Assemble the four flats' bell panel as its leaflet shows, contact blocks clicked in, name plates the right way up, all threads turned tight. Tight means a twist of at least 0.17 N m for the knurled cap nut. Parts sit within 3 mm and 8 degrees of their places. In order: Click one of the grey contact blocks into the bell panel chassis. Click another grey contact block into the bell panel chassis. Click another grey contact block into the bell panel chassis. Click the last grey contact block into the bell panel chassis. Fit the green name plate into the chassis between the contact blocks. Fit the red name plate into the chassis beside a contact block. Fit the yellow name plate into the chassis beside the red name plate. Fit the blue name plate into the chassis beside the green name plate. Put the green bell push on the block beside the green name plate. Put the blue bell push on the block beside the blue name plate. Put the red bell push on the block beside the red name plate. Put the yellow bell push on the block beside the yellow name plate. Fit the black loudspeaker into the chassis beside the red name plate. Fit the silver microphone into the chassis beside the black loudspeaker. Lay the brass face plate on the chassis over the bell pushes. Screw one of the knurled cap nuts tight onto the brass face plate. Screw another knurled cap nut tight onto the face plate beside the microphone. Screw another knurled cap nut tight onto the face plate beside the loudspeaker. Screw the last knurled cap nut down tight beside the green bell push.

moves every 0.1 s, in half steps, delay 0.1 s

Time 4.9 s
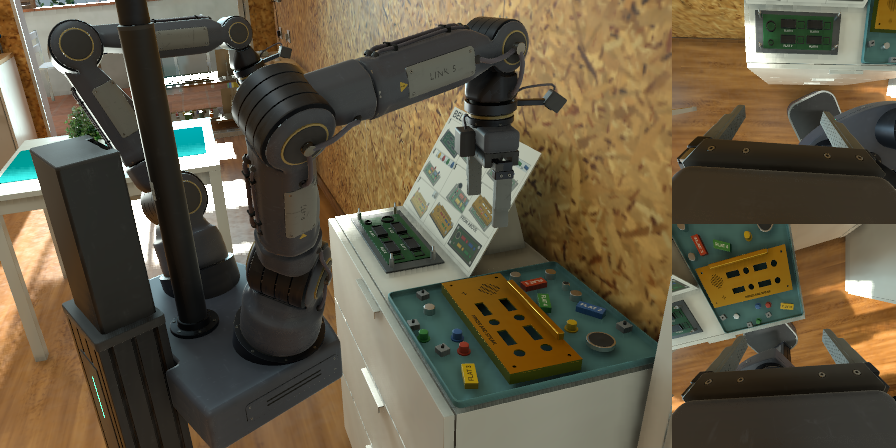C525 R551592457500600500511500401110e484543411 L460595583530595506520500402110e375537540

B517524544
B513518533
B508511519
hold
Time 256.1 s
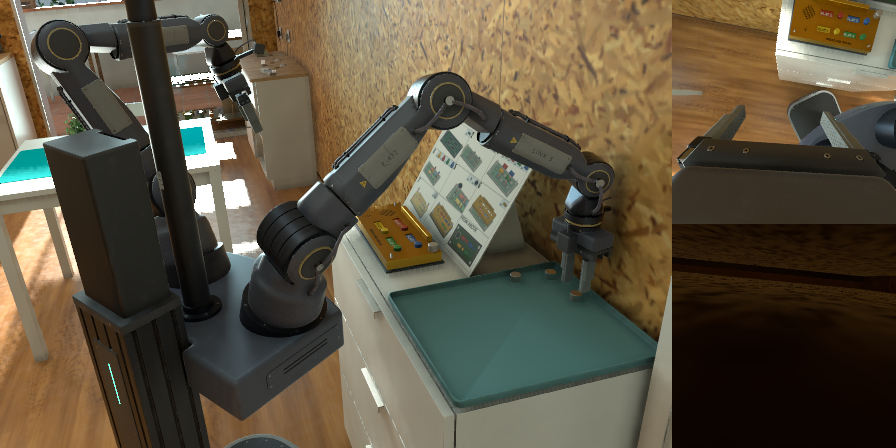C525 R609662504500600500541500409036e541564502 L446595598529595510532500405110e366537545

R498524496
R498510498
hold
hold
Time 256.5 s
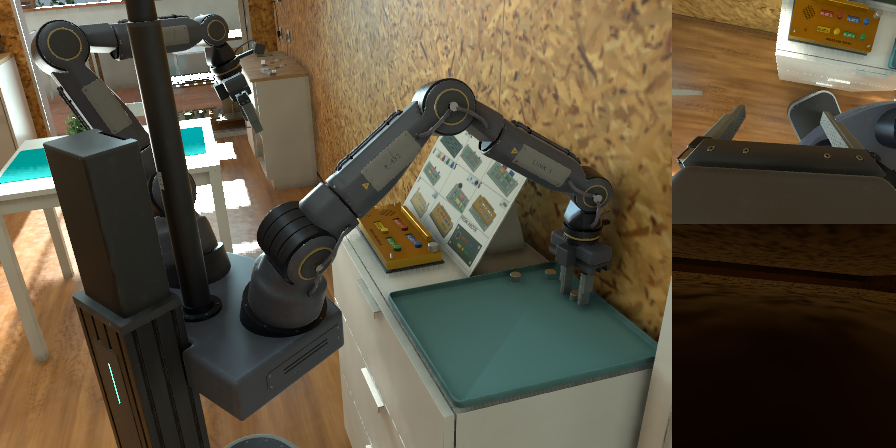C525 R609667503500600500541500409036e542567503 L446595598529595510532500405110e366537545

R498498500500500500464
hold
hold
hold
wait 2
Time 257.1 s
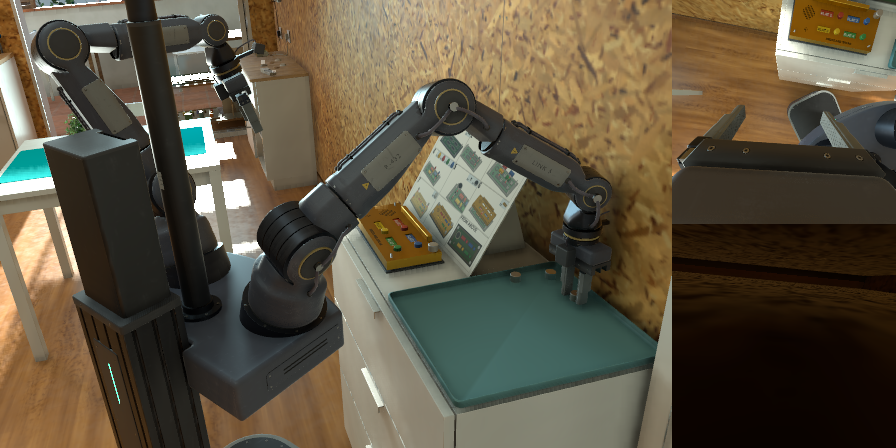C525 R609667503500600500541500409023e542567503 L446595598529595510532500405110e366537545

hold
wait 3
R498482500500494500500
R494464502500484500500
R479438509500460498500
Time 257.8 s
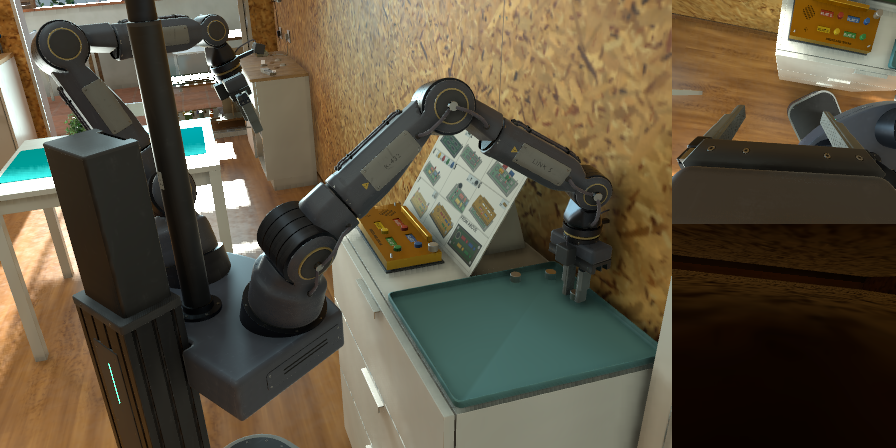C525 R609666503500600500543500410022e542566502 L446595598529595510532500405110e366537545

R457424513500438500500
R434428523500424500500
R416446530498420502500
R403466537500420500500
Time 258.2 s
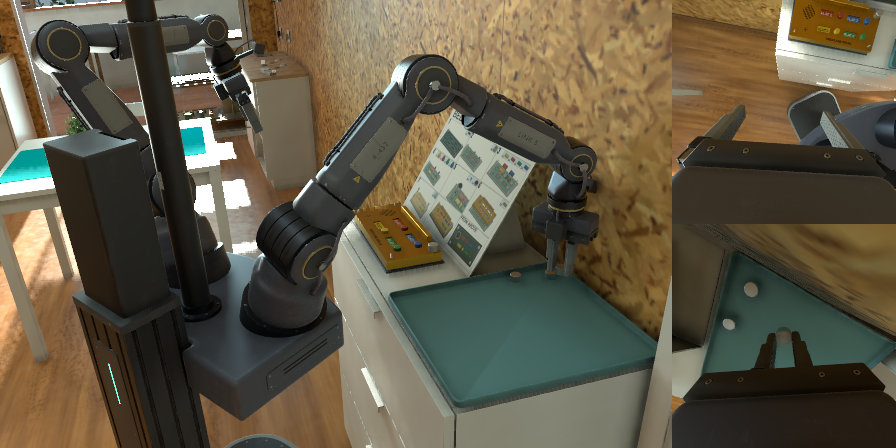C525 R597651508500600500582500442022e531552497 L446595597529595510532500405110e366537545

R397476537500420500500
R395488537500420502500
R397494539498418502500
R399498543500418502500
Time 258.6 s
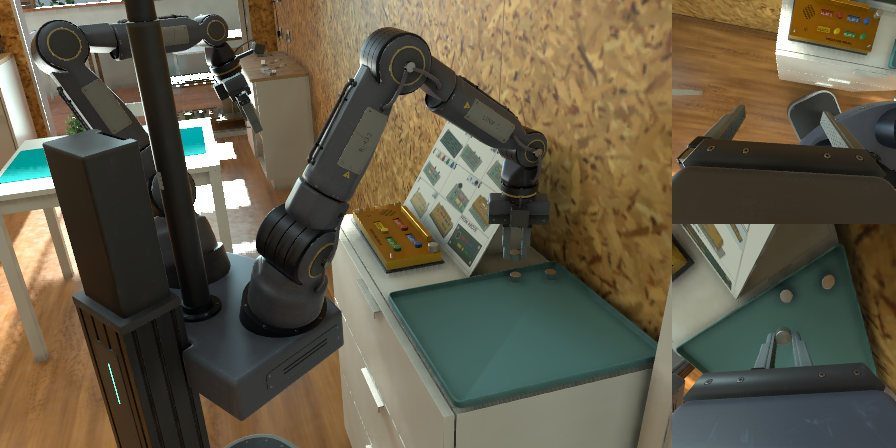C525 R579648515500600500599500489022e522544491 L446595598529595510532500405110e366537545

R404498549500420500500e463476485
R408498556500422500500
R411498562500422500500
R417498568500422502500
